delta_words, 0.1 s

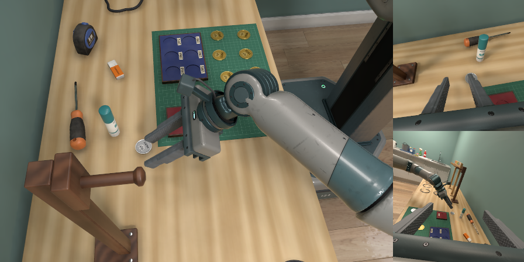R -23 318 738, -17 21 -96, -97 -20 13, 128. L -91 577 287, -70 71 -5, -7 0 100, 48. Camera 1431, 0 87 50, 100 0 0

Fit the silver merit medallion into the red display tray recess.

R right 0 tipaway 0 L left 6 up 2 away 11 ccw 13
